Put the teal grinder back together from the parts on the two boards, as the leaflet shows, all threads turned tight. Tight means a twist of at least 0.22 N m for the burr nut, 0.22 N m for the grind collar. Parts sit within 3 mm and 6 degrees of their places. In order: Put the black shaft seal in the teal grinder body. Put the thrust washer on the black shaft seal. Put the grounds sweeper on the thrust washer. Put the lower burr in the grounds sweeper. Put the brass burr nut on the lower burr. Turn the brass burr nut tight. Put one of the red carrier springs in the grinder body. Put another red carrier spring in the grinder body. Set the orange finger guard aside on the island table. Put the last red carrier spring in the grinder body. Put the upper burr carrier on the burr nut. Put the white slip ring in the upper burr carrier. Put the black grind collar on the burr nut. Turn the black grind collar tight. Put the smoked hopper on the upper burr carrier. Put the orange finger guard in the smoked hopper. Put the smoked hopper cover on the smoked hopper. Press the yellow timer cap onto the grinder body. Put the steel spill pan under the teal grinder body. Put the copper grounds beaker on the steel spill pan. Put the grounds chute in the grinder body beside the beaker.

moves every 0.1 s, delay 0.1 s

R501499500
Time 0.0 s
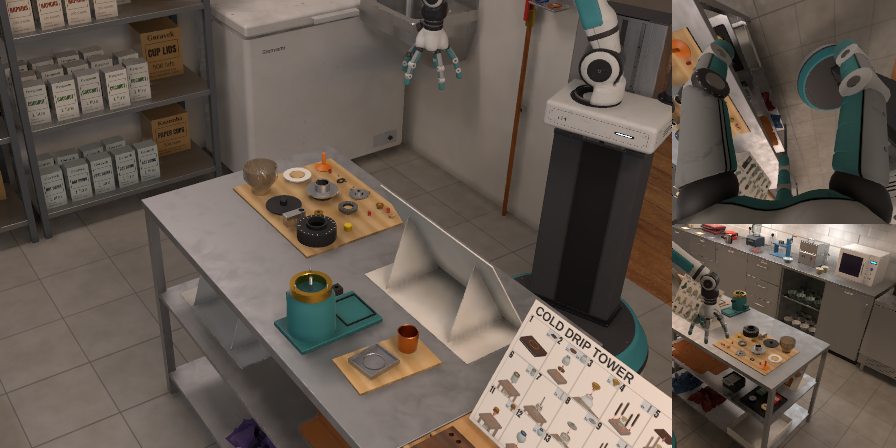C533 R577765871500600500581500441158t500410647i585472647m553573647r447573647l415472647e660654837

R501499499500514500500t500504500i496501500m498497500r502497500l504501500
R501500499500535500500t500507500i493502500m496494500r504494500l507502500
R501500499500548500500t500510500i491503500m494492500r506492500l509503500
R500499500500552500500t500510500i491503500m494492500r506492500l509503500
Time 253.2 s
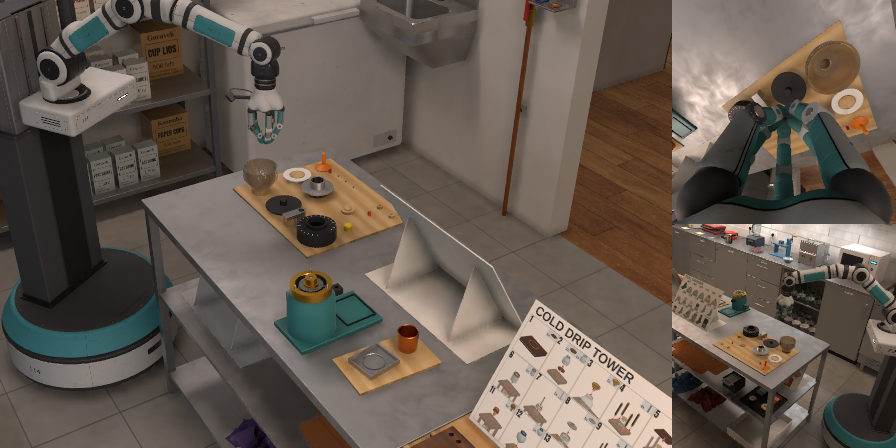C533 R451784797497599488582509556005t500490647i511497647m507510647r494509648l490497647e359701839

B472454500
Rt501508495r512488490l509502495 B473457500
B475459500
B477461500
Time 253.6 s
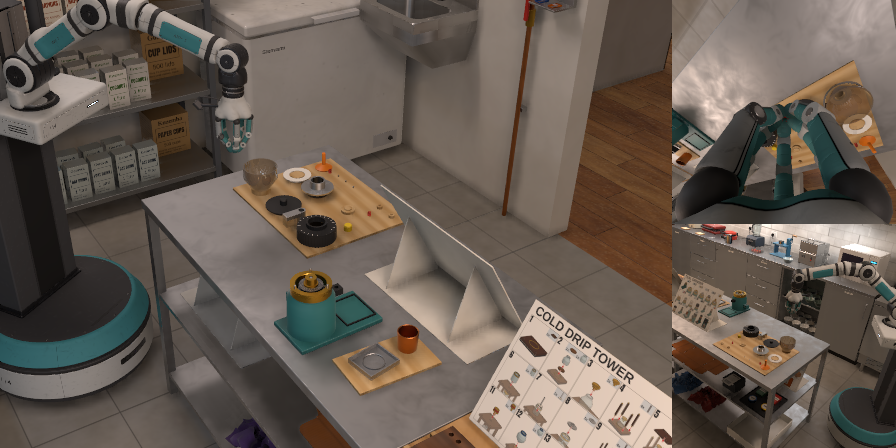C533 R431784784497599488582509556005t500490647i511497647m507510647r494509648l490497647e339701826

B479465500
B480468501
B482471501
B484474500
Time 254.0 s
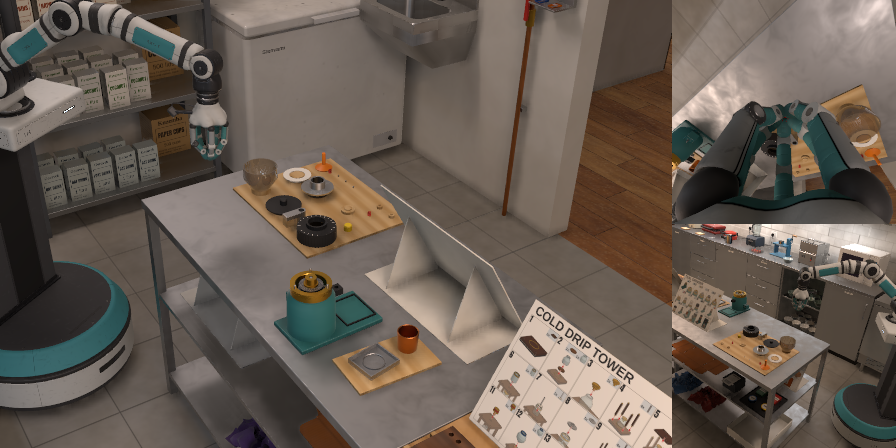C533 R416784774497599488582509556005t500490647i511497647m506510647r494509648l490497647e323701816

B486478500
B489481500
B491485500
B493489500
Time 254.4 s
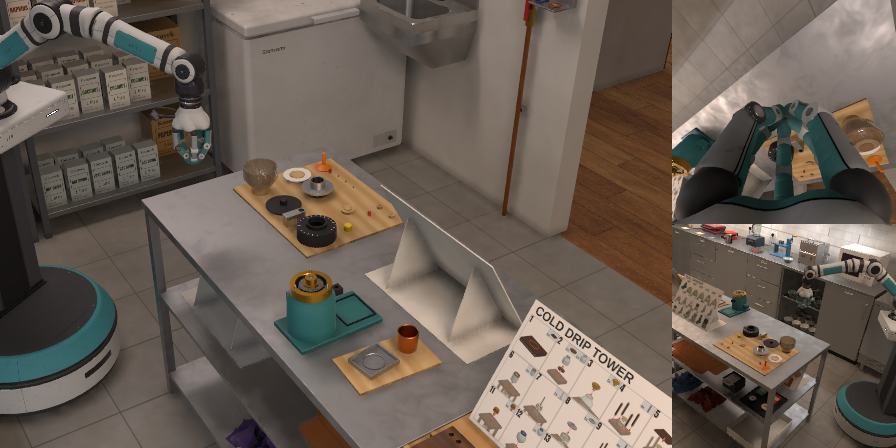C533 R406784768497599488582509556005t500490647i511497647m506510647r494509648l490497647e314701809

B495492500
B497495500
B500498500
B504498500
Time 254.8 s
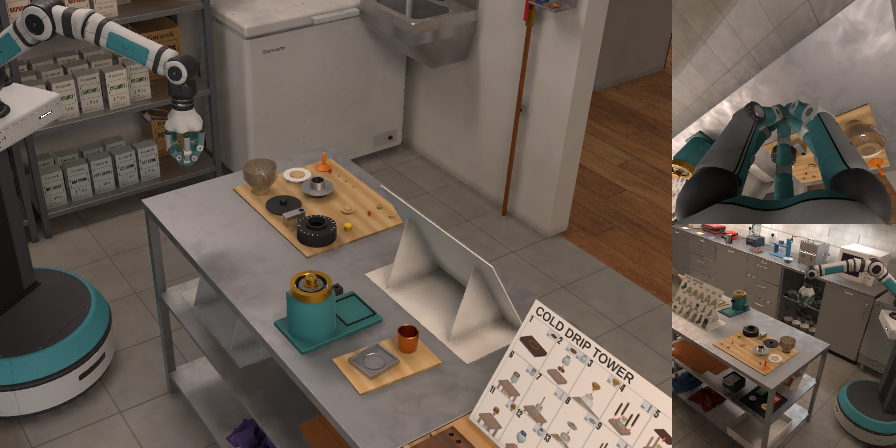C533 R402784765497599488582509556005t500490647i511497647m506510647r494509647l490497647e310701807

B509495500
B515491499
B520488499
B524486500
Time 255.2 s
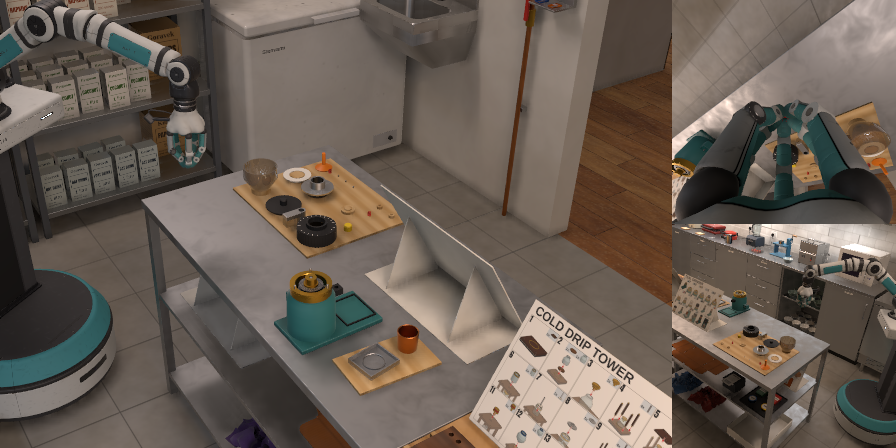C533 R404784762497599488582509556005t500490647i511497647m506510647r494509648l490497647e312701803

Rt501508496l509504495 B529483500
B533481499
B537479499
B540476499
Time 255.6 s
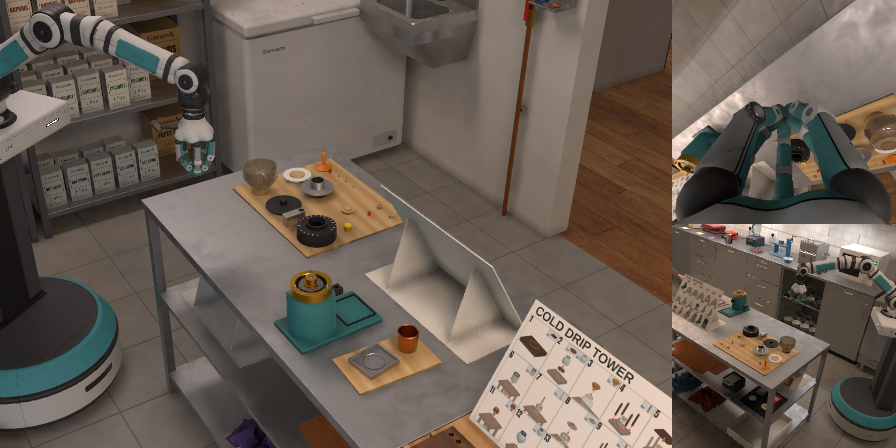C533 R412784750497599488582509556005t500490647i511497647m506509647r494509648l490497647e320701791

B544474499
B546473498
B548472498
B550470499
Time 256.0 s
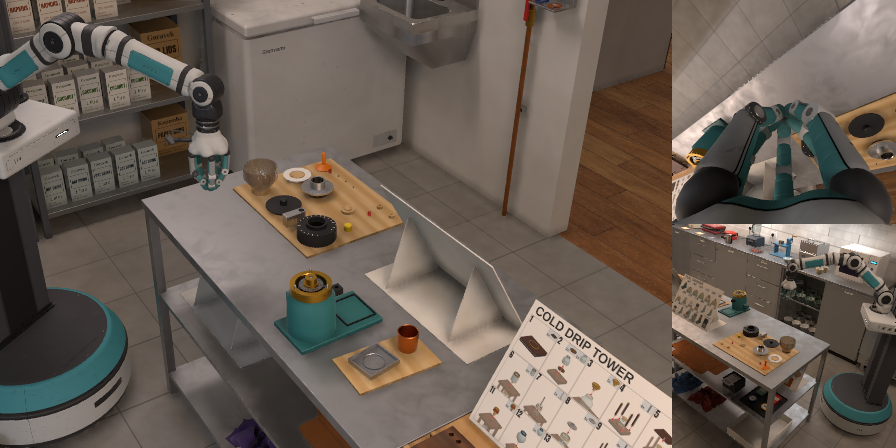C533 R424784731497599488583509556005t500490647i511497647m506509647r494509648l490497647e332701773

B552470499
B552469499
B552469499
B552469499
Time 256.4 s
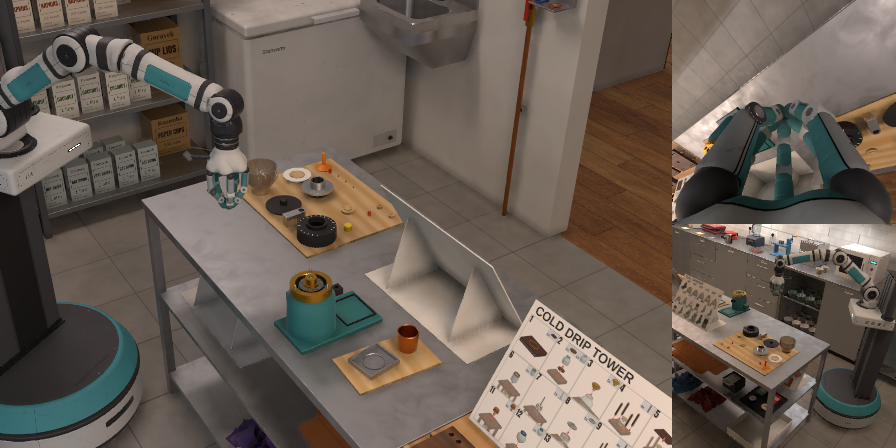C533 R438785709497599488583509555005t500490647i511497647m506509647r494509648l490497647e346701751

B551470498
Rt501508495l510502494 B550471498
B548472499
B546473499
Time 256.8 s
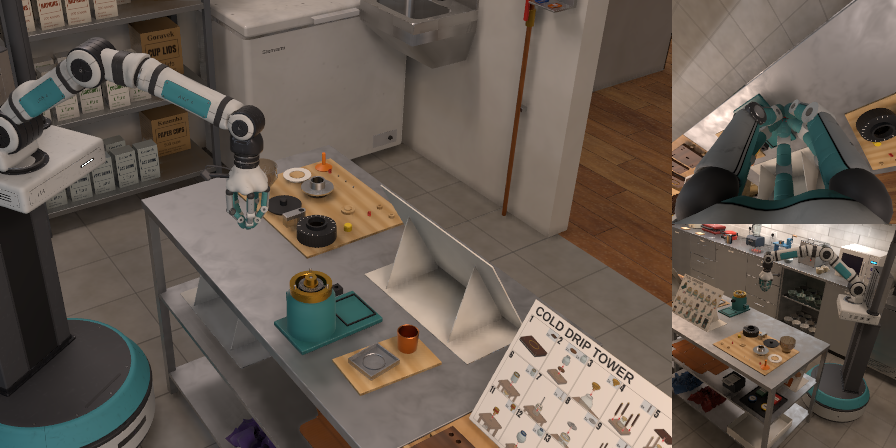C533 R452784686497599488583509555005t500490647i511497647m506509647r494509648l490497647e361700729

B543475499
B540477499
B536479499
B532481499
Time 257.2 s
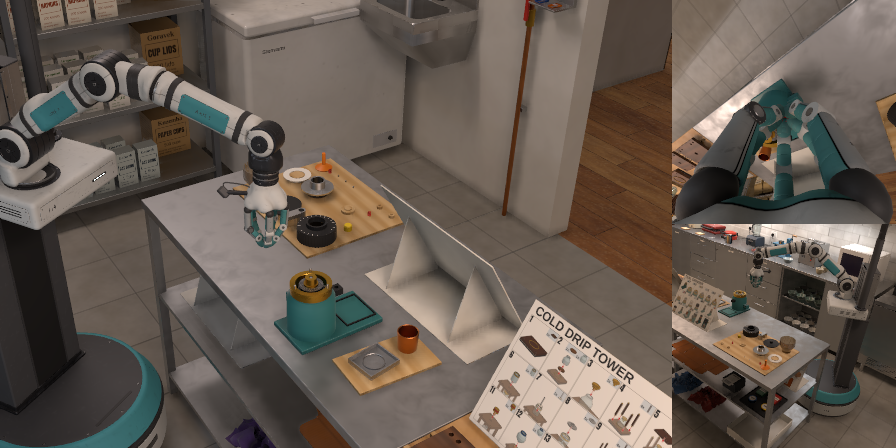C533 R464785667497599488583509555005t500490647i511497647m506509647r494509647l490497647e373700710

B528484499
B523487500
B518489500
B513492499
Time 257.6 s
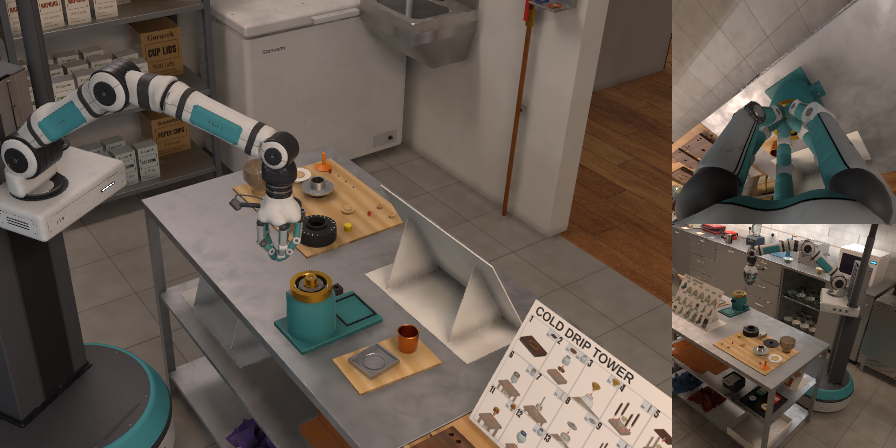C533 R472785655497599488583509554005t500490647i511497647m506509647r494509647l490497647e380700698

B508495499
hold
Rt501508496m491488491l509503495
hold
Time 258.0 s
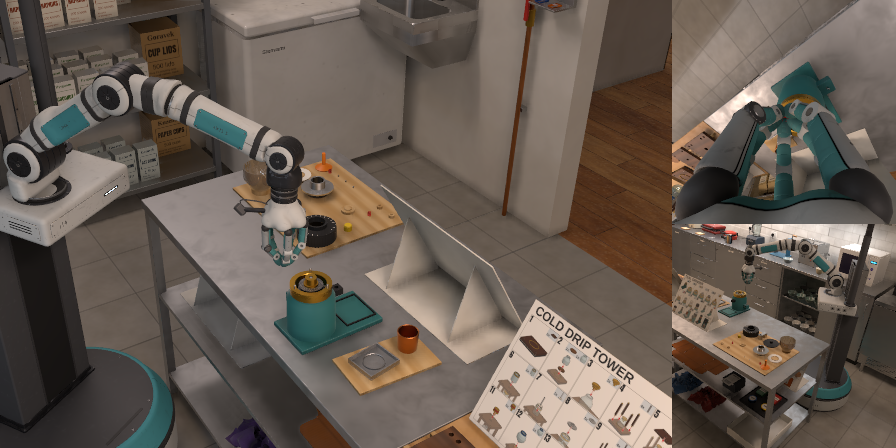C533 R474784650497599488583509554005t500490647i511497647m506509647r494509647l490497647e383700694

hold
hold
hold
hold
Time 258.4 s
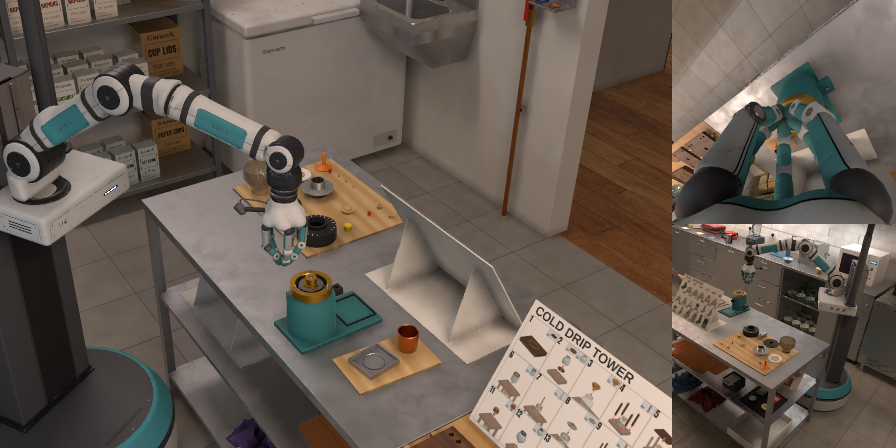C533 R474784651497599488583509554005t500490647i511497647m506509647r494509647l490497647e383700694

R501502499501500500500
R504507499502500499500
R508514497505500498500
R512518496507500498500
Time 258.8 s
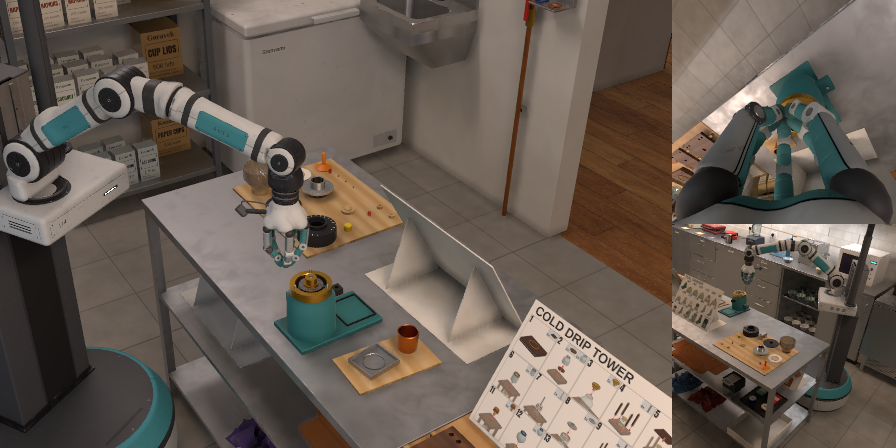C533 R475786651497599490583508554005t500490647i511497647m506509647r494509647l490497647e384702693

R510520497507500498500
R507518498505500498500
R503512499503500499500
R500508499
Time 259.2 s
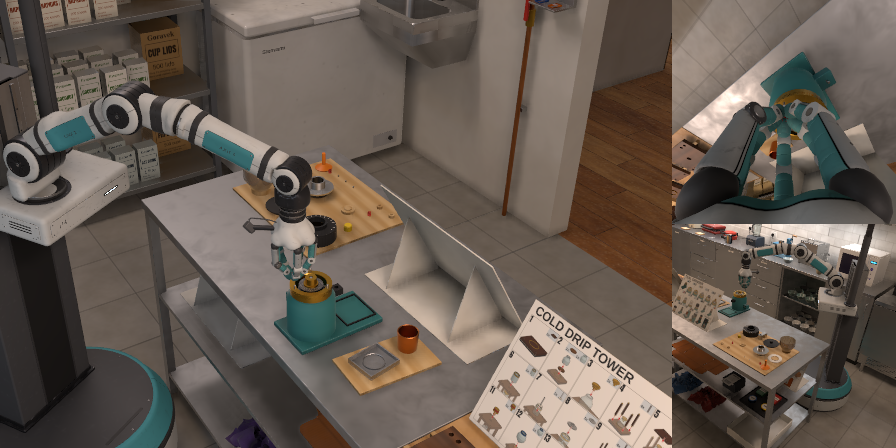C533 R480794650500600499584501555005t500490647i511497647m506509647r494509647l490497647e388710689

R499503499
R498500500
hold
hold
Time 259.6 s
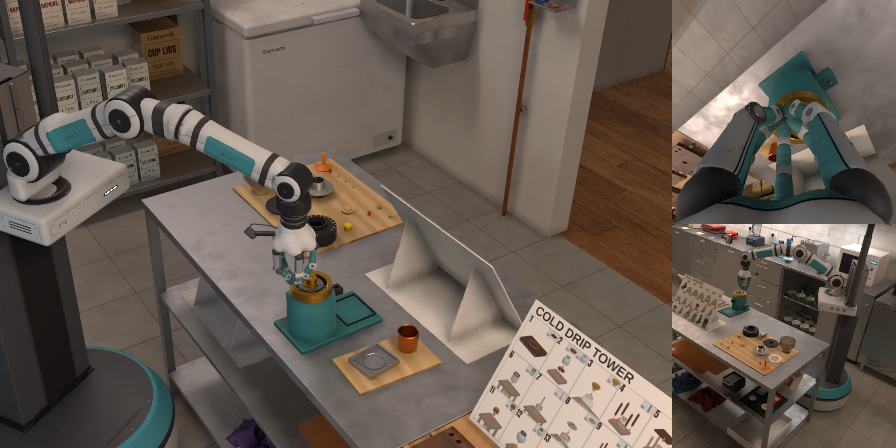C533 R481797650500600500584500555005t500490647i511497647m506509647r494509647l490497647e389712689

R499503500
R499506500
R499507500
R499506500
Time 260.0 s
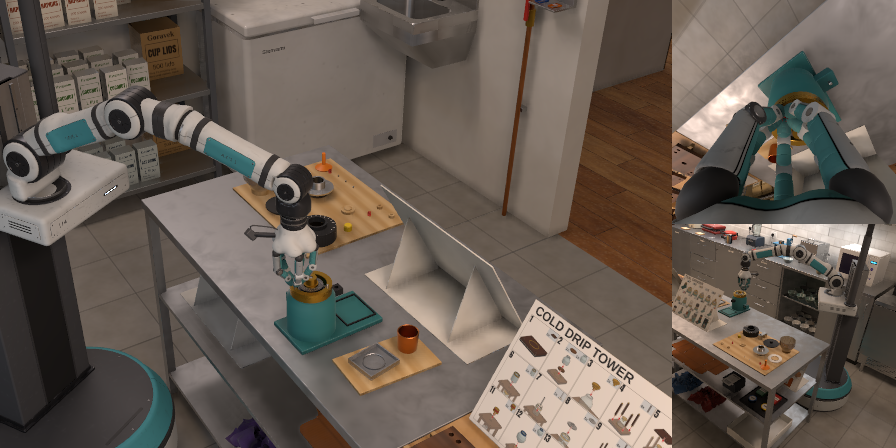C533 R481798650500600500584500555005t500490647i511497647m506509647r494509647l490497647e389712689

R498505500
R498503499i485505491
R499501499
hold
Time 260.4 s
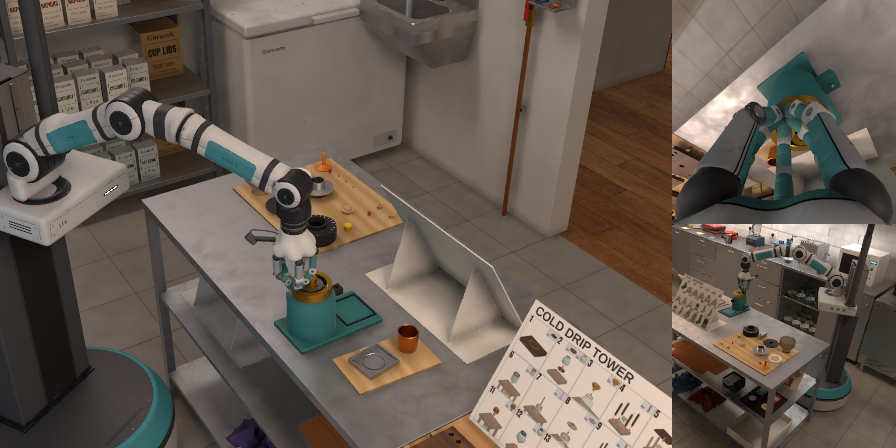C533 R481801650500600500584500555005t500490647i510497647m506509647r494509647l490497647e390713689

hold
hold
Rt500504497i493503495m495494496r506494495l505502497
R498499500t500500499i499500500m500499500r500499500l501500500
Rt500499500i501500500m500501500r500501500l499500500
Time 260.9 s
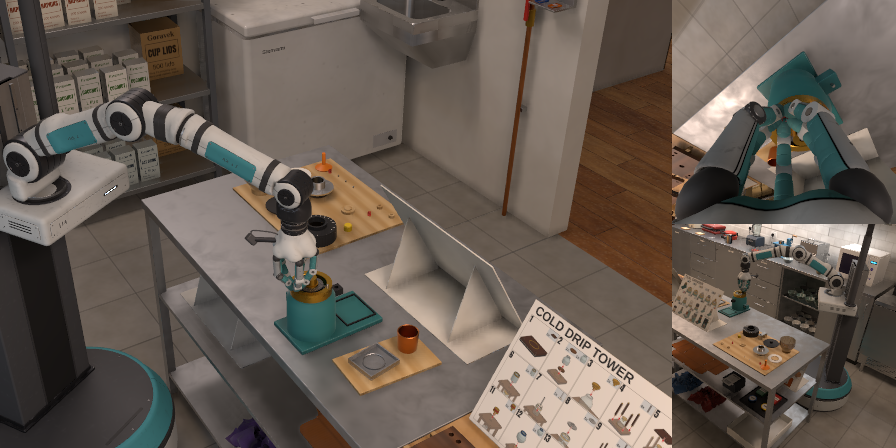C533 R481801650500600500584500555006t500490647i511496647m507509647r493509647l490497647e390713688

Rm500501500r500501500
Rt500499500i501500499m500501499r500501499l499500499
Rm501501499r500501499
Rt500495499i504498499m503504499r497504499l495498499
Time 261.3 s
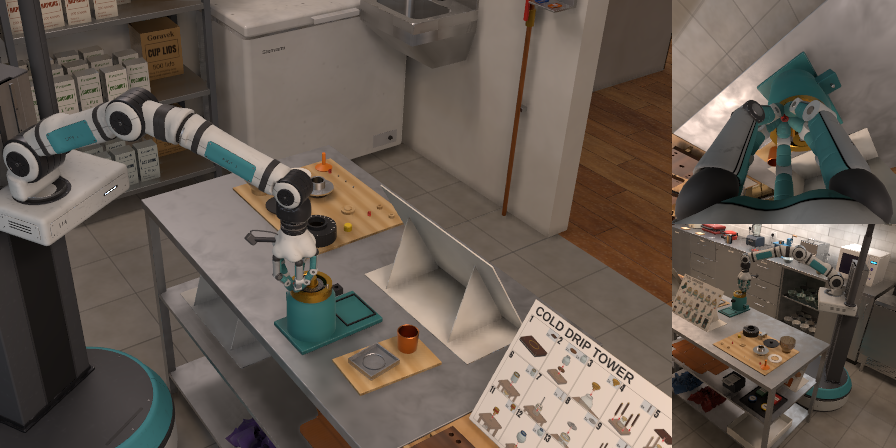C533 R481801650500600500584500555010t500488647i513496647m508511647r492510648l488496647e390713689

Rt500494500i504499500m504505500r497505500l495498500
Rt500496500m502503500r497504500
Ri502500500r499502500l498499500
R499495500m500499500
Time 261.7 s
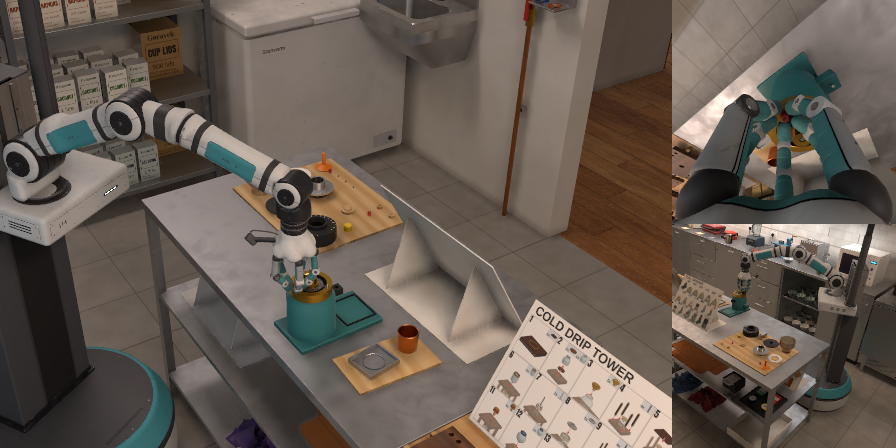C533 R481801650500600500584500555020t500483647i516495647m511515646r490514647l484495647e390713689

R499489500
R497483497t500497500i503499500m502502500r498502500l497499500
R493478492500501500500t500493500i506498500m504505500r496505500l494498500
R485477482500502500500t500493500i507498500m504506500r496505500l493498500
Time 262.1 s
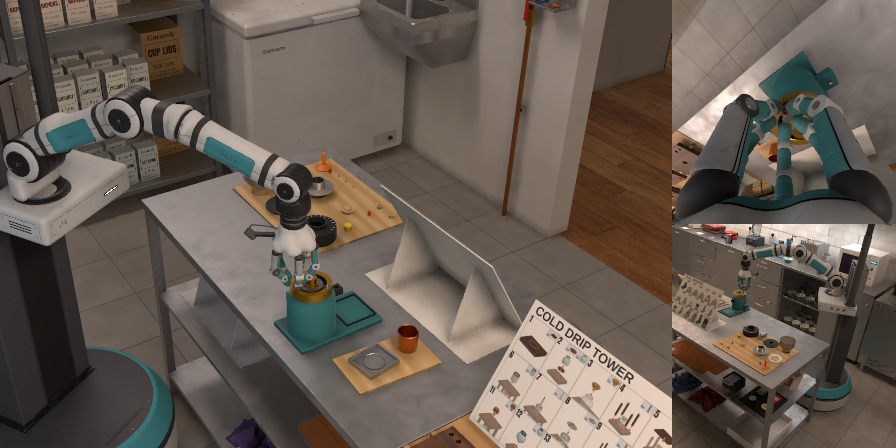C533 R480796649500600500584500555022t500481647i518494646m511515646r489515647l482494646e389712689

R475480468500502500500r497504500
R466485455500503500500
R460488448500505500500
R457491445500506500500
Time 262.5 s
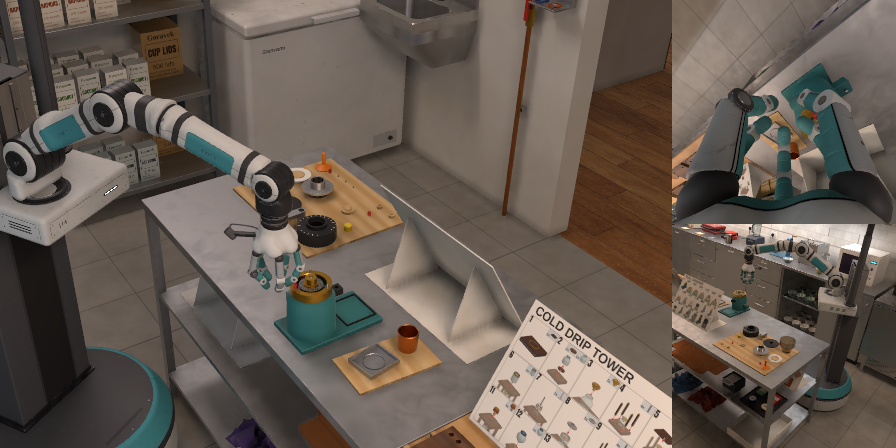C533 R469789633500600500586500551033t500475647i523493646m515520646r486520647l476492646e383706684

R457493444500506500500
R458494444500506500500
R458495444500506500500
R458496446500505500500
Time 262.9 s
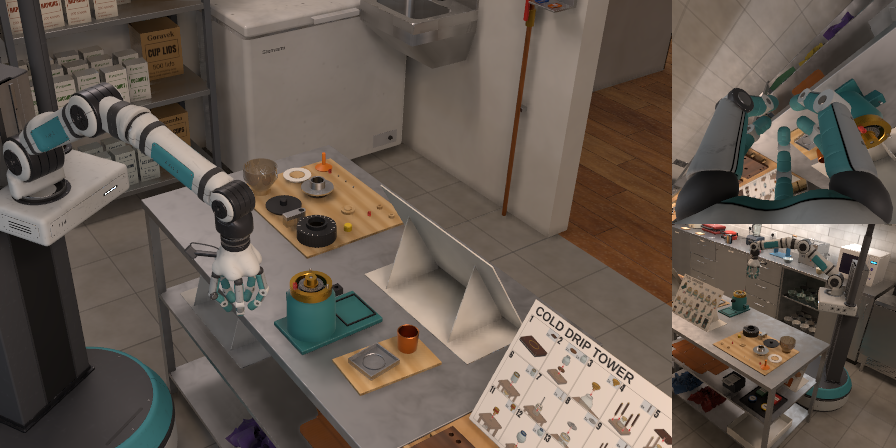C533 R451786609500600500590500543034t500475647i524492646m515520646r485520647l476492646e374704674

R461497450499505500500
R466497457499504501500
R473498465
R480498475500501500500
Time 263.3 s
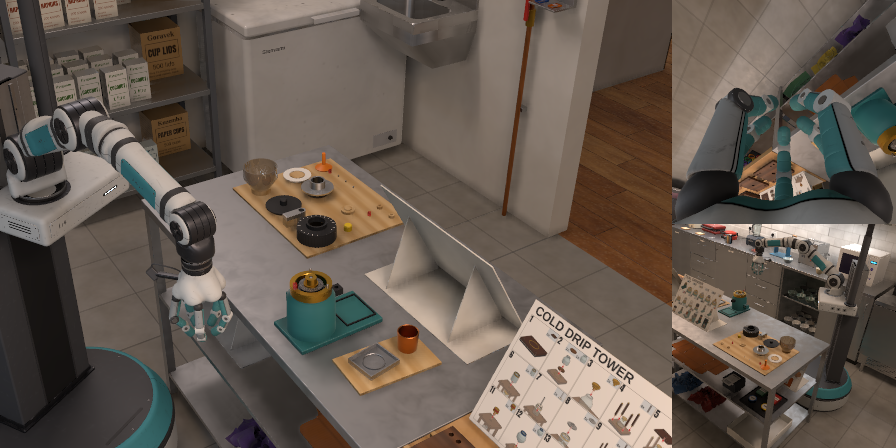C533 R435785588500600500593500537034t500475647i524492646m515520646r485520647l476492646e368707664

R487498485
R493497493499501500500
R497499498
hold
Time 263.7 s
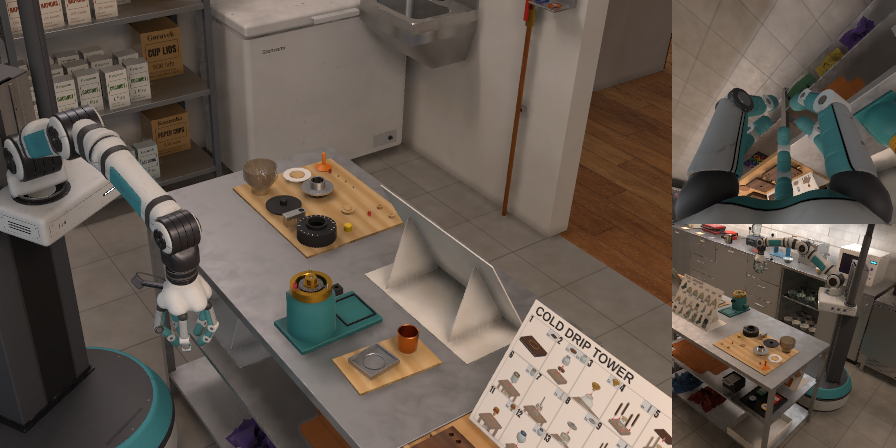C533 R430785582500600500593500536034t500475647i524492646m515520646r485520647l476492646e366710660

hold
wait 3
R500498503
hold
hold
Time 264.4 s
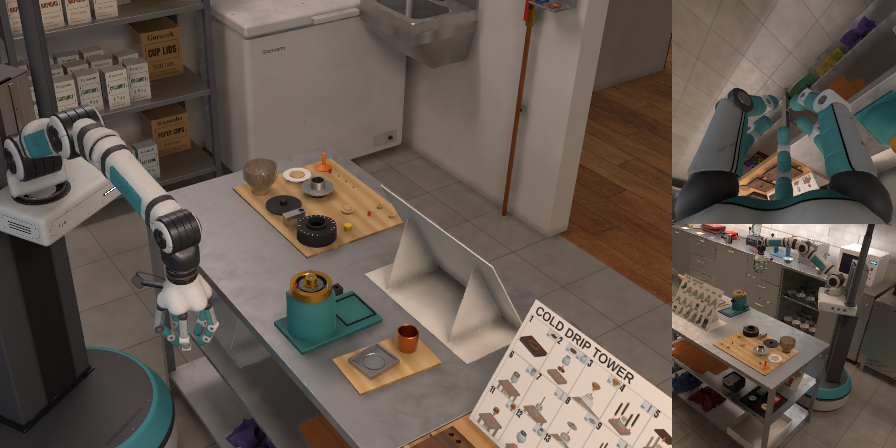C533 R431784582500600500593500536034t500475647i524492646m515520646r485520647l476492646e366710660

hold
hold
B497502500
B490506500
B483511500
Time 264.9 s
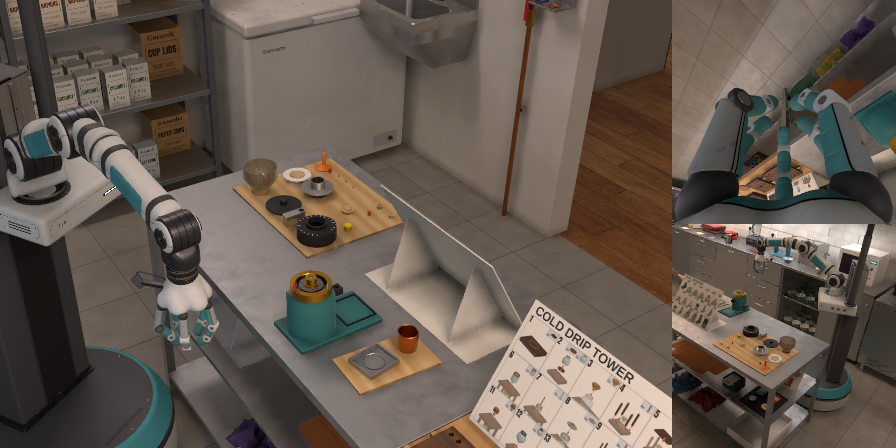C533 R430785582500600500593500536034t500475647i524492646m515520646r485520647l476492646e366710661

R498497503 B476515501
B470519501
B465523501
B460526501
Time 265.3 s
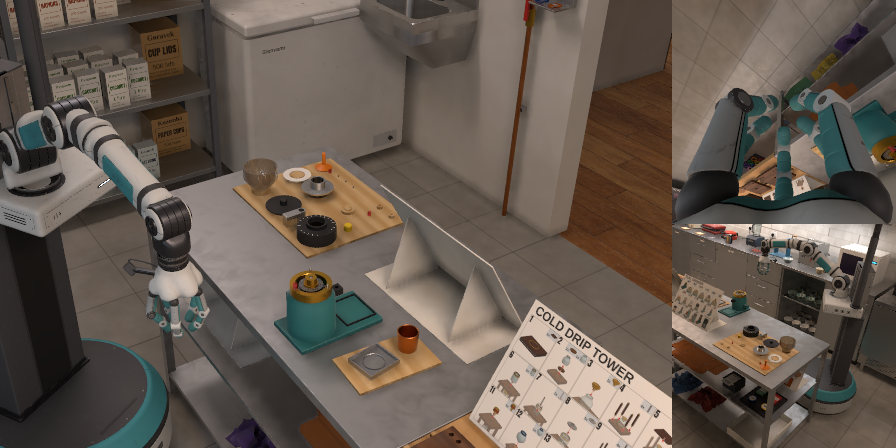C533 R423784594500600500593500536034t500475647i524492646m515520646r485520647l476492646e360709671

B454529501
B450532502
B447534502
B444536501
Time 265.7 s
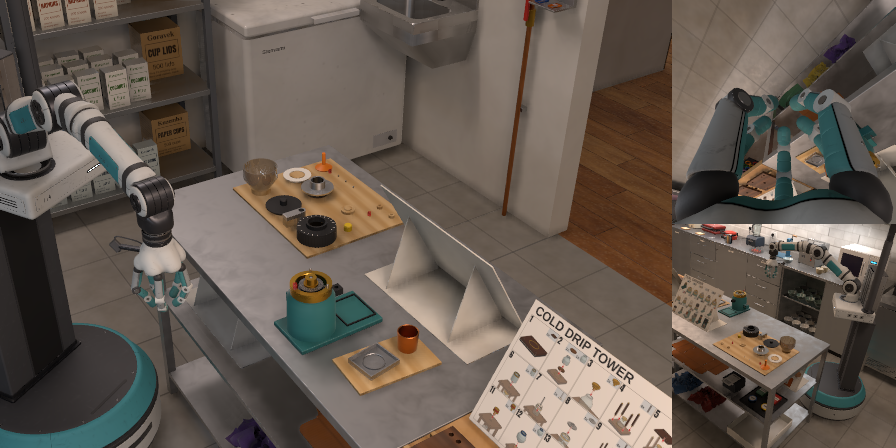C533 R412784616500600500593500536034t500475647i524492646m515520646r485520647l476492646e348710691

B442537501
B441538502
B441538502
B442538502
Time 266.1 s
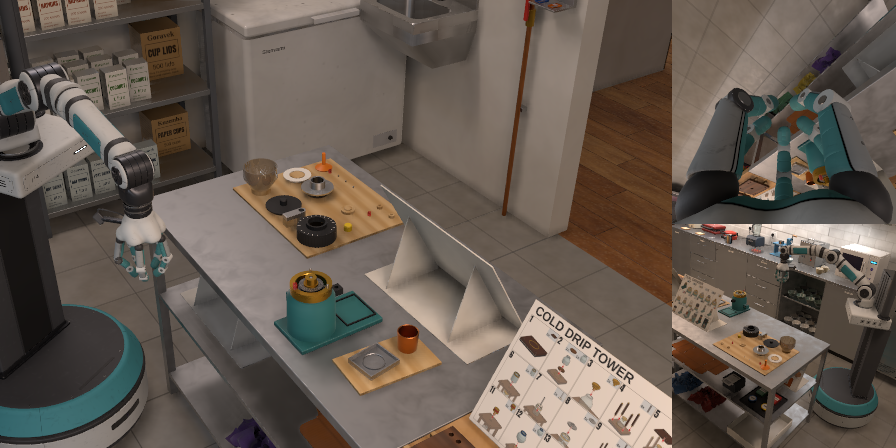C533 R397784643500600500593500537034t500475647i524492646m515520646r485520647l476492646e333710717

B443537502
B445535501
B448533501
B451531501
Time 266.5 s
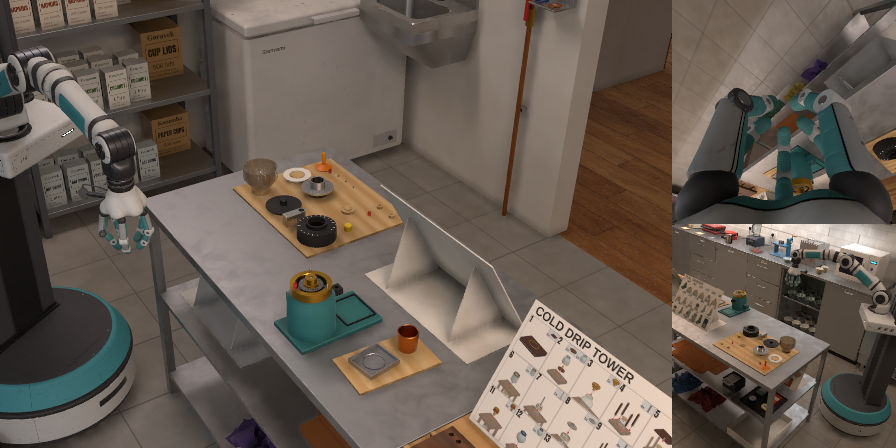C533 R382784669500600500593500537034t500475647i524492646m515520646r485520647l476492646e318710743

B455529501
B461525501
B467521501
B473518501
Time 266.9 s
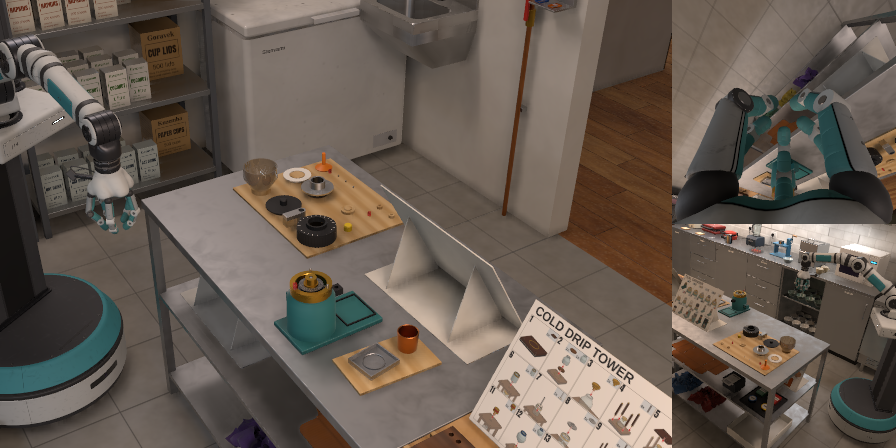C533 R371784688500600500593500538034t500475647i524492646m515520646r485520647l476492646e306710763

B479514501
B485509501
B492505500
B499503500
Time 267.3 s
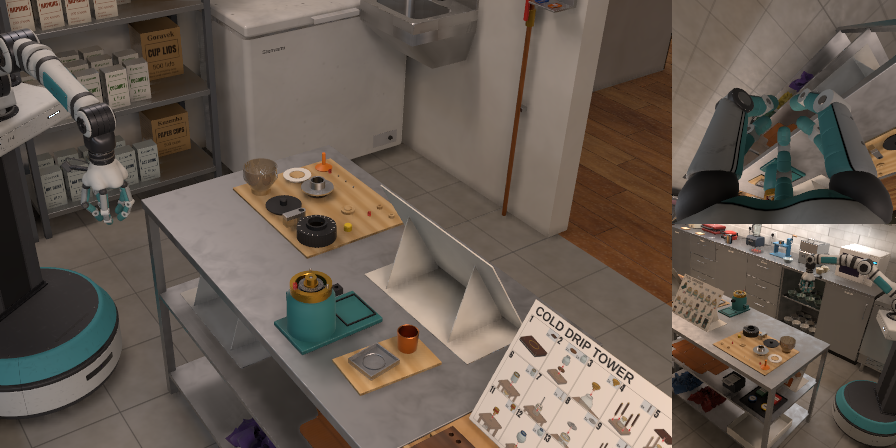C533 R366784697500600500593500538034t500475647i524492646m515520646r485520647l476492646e300710773

B503505500
B506509500
B509515500
B513521500
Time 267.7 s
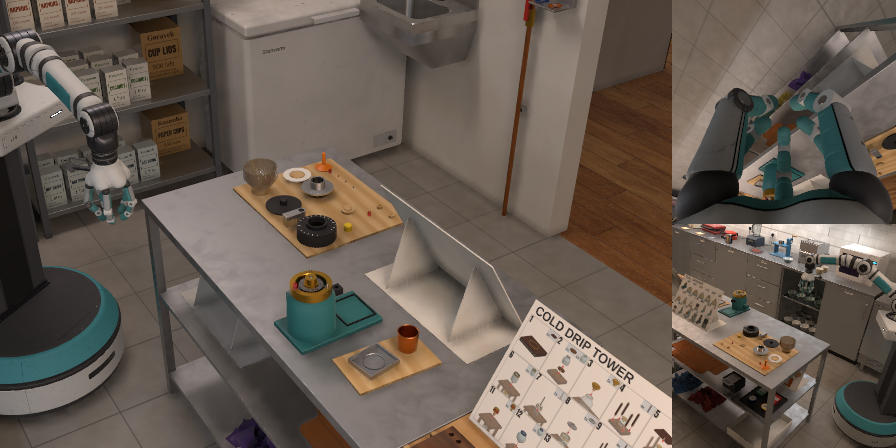C533 R369785698500600500593500538034t500475647i524492646m515520646r485520647l476492646e302710775

B516526500
B518530500
B520534499
B523539499
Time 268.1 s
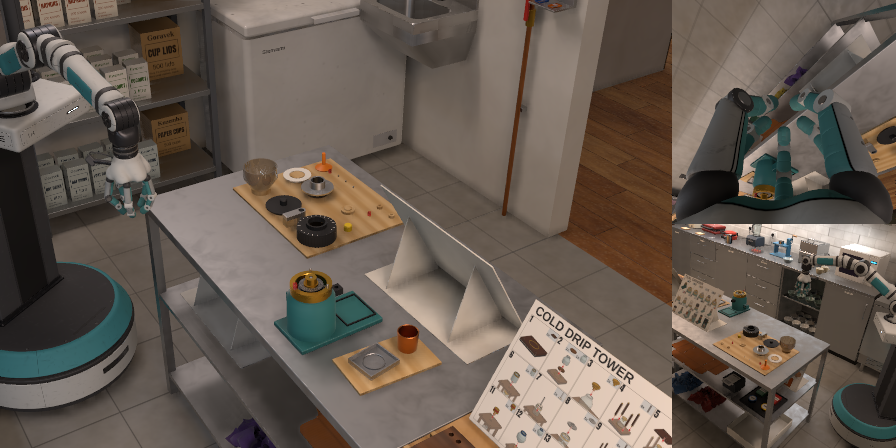C533 R380785706500600500593500538034t500475647i524492646m515520646r485520647l476492646e313710782

B526543500
B529547500
B530550500
B532553500
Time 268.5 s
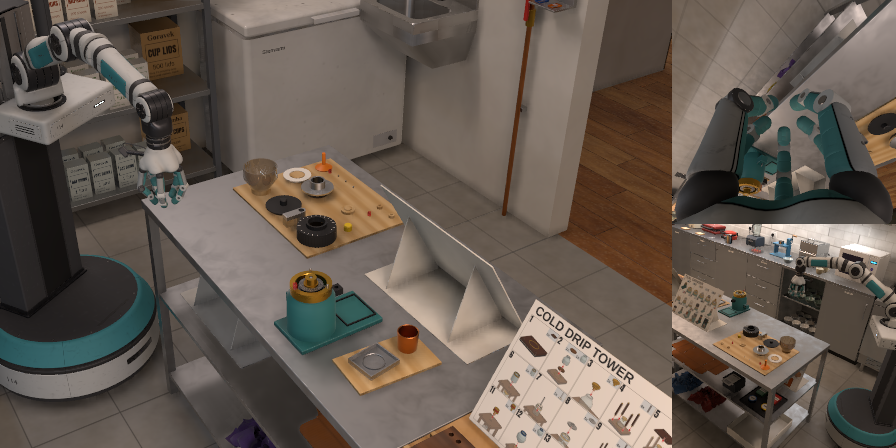C533 R399785718500600500593500538034t500475647i524492646m515520646r485520647l476492646e331710794

B534555500
B535558499
B536560499
B537561500
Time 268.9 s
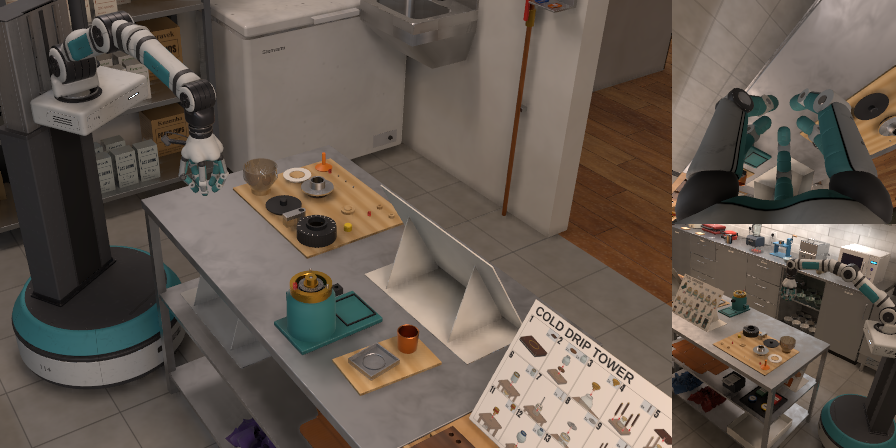C533 R423785734500600500593500537034t500475647i524492646m515520646r485520647l476492646e354710809

B537562500
B537562499
B538562499
B538562500
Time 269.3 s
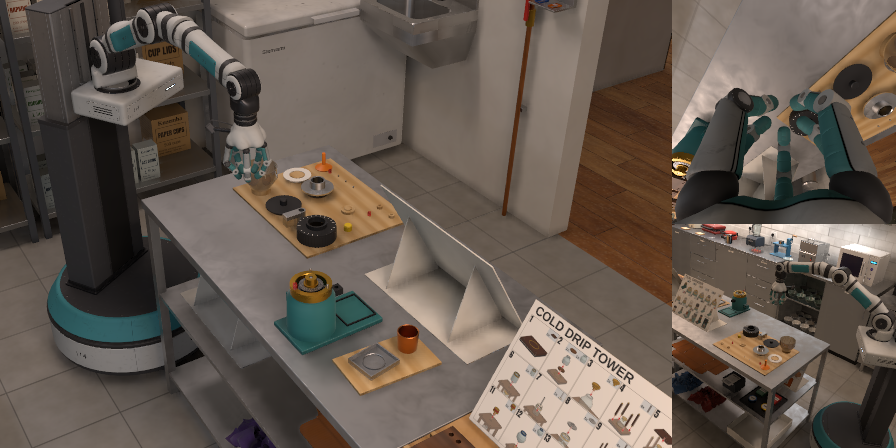C533 R449784751500600500593500537034t500475647i524492646m515520646r485520647l476492646e380710826

B537561500
B536560500
B535558500
B533556499
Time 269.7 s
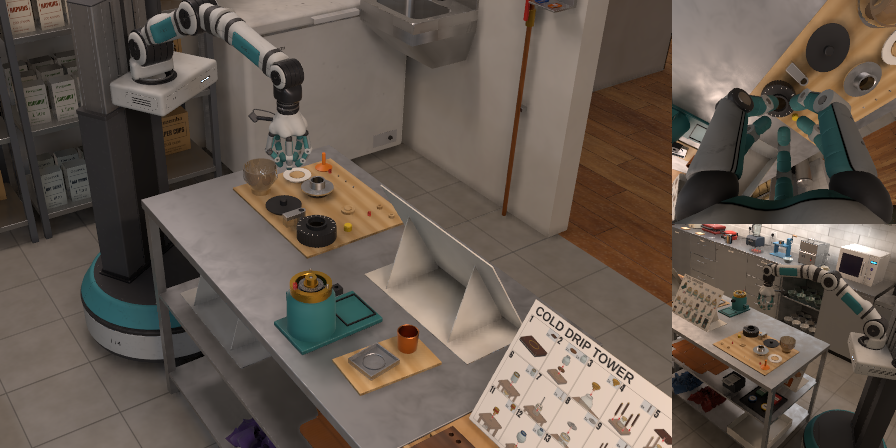C533 R476784768500600500593500537034t500475647i524492646m515520646r485520647l476492646e407710844

B532554499
B531551500
B529547500
B526543500
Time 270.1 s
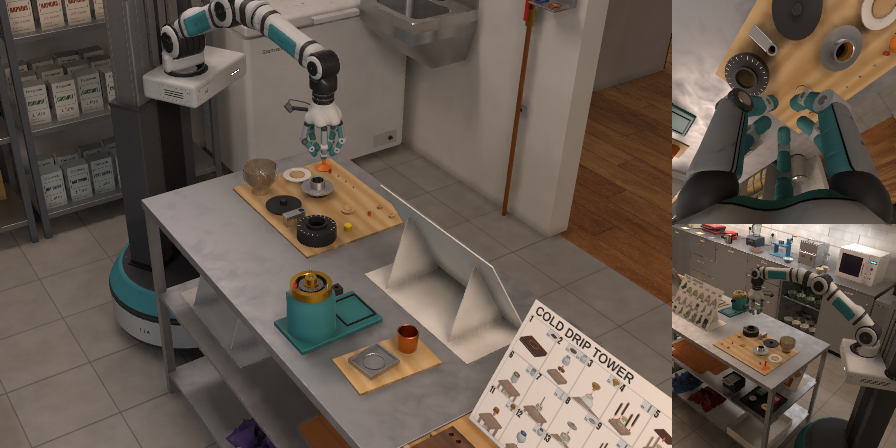C533 R498784783500600500593500537034t500475647i524492646m515520646r485520647l476492646e430710859

B523540500
B521536500
B519531499
B516526500
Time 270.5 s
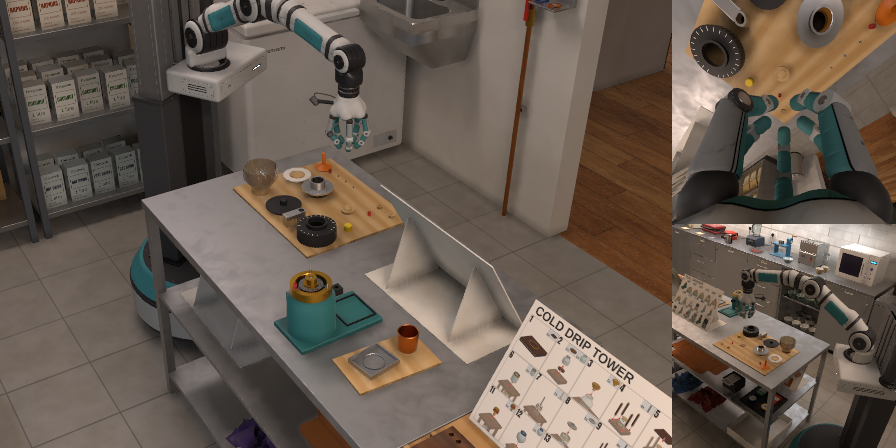C533 R514784794500600500593500537034t500475647i524492646m515520646r485520647l476492646e447710870

B513521500
B510516500
B507511500
B503506500
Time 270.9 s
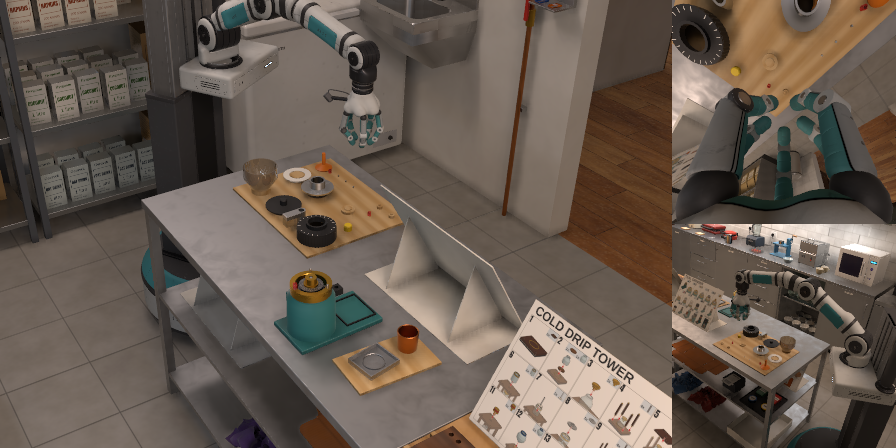C533 R523784799500600500593500537034t500475647i524492646m515520646r485520647l476492646e456710876

hold
hold
hold
hold
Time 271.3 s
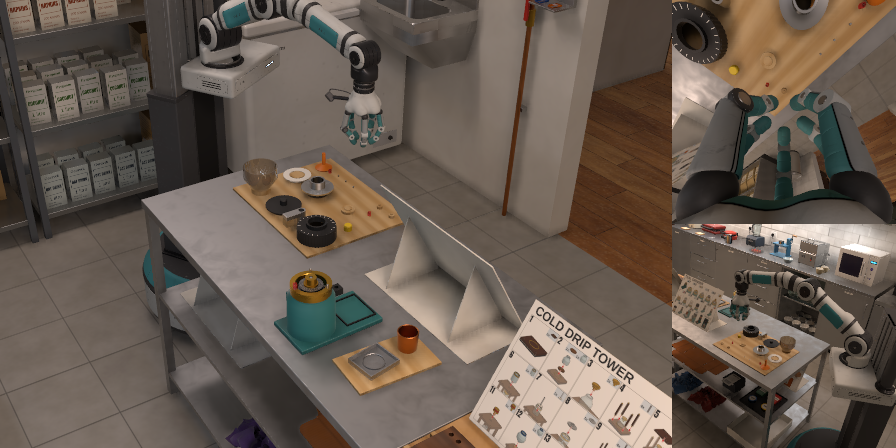C533 R523784800500600500593500537034t500475647i524492646m515520646r485520647l476492646e458710877

hold
hold
hold
R500504499
R501510496500501499500
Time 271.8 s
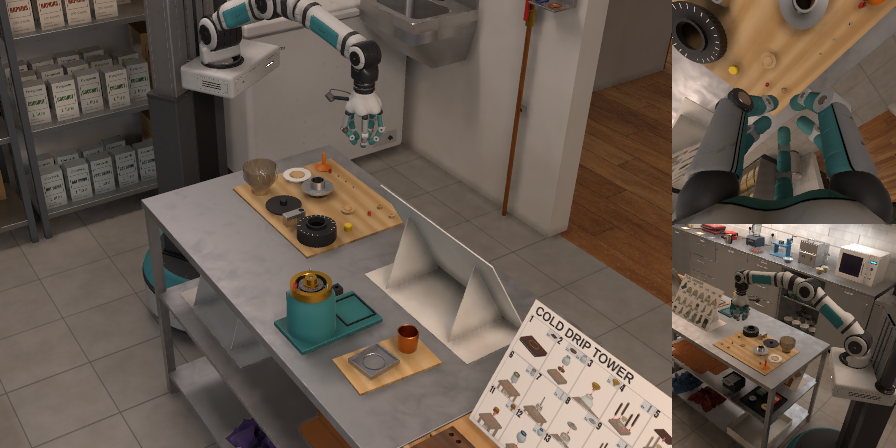C533 R523785800500600500593500537034t500475647i524492646m515520646r485520647l476492646e458710877

R502520492501504498500
R504529487501507497500
R505542482501511496500
R506548479501514494500
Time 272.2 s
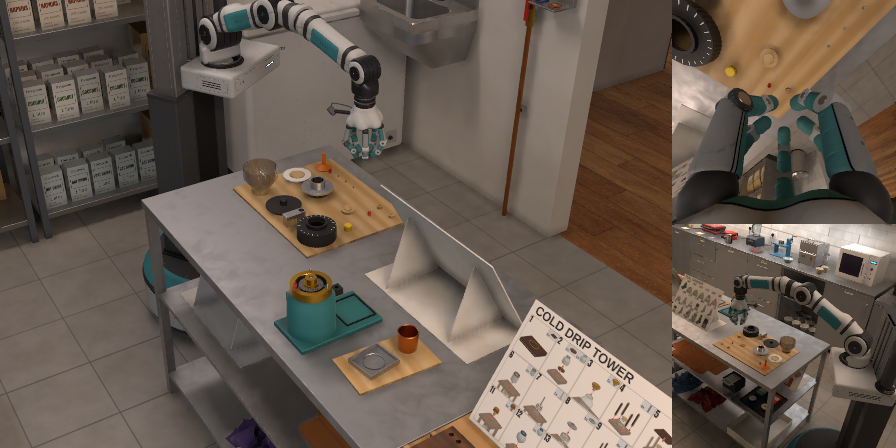C533 R525796795503600501595497530034t500475647i524492646m515520646r485520647l476492646e459717874

R506548481501513493500
R505543484500512494500
R503536488500509496500
R503528493500506497500
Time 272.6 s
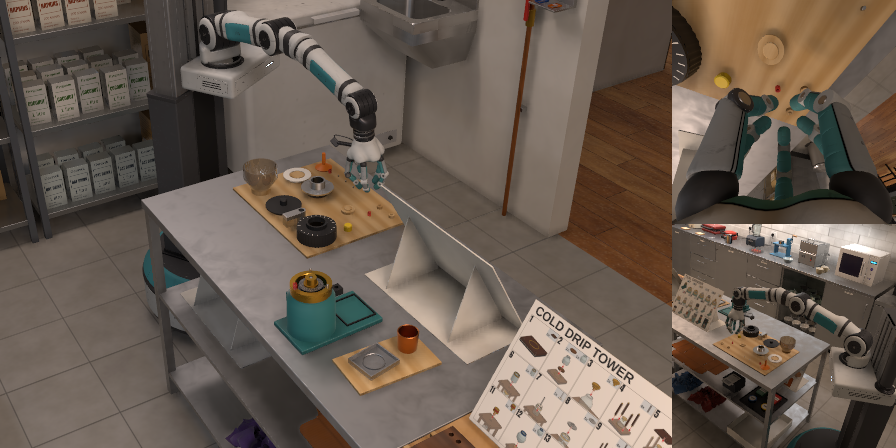C533 R528816787511599502599489511034t500475647i524492646m515520646r485520647l476492646e461734867

R501519497499503498500
R500511499499502498500
hold
R499501501500500500500
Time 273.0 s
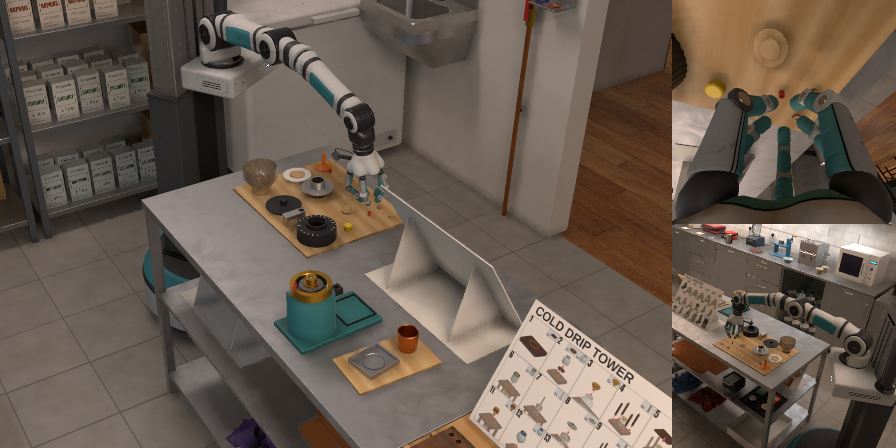C533 R529824785514599501599486506034t500475647i524492646m515520646r485520647l476492646e461741865

hold
hold
R500504502t500502500i499500500m499499500r501498500l501500500
R499511502t500505500i495501500m497496500r503496500l505501500
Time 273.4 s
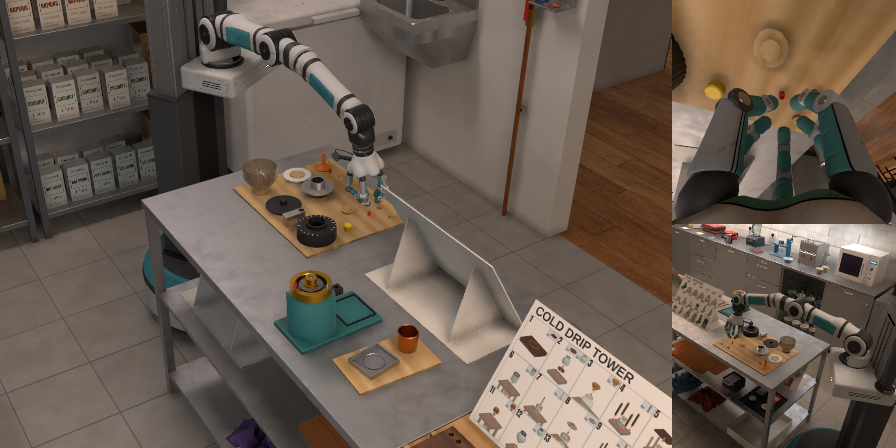C533 R529824785514599501599486507034t500475647i524492646m515520646r485520647l476492646e461741865

R499516502t500505500r503496500
R499517501t500504500i495502500m497496500r503496500l505502500
R499515501t500502499i497501499m498498499r502497499l503501499
R499513501t500506497i493503496m496494496r505493496l507503496
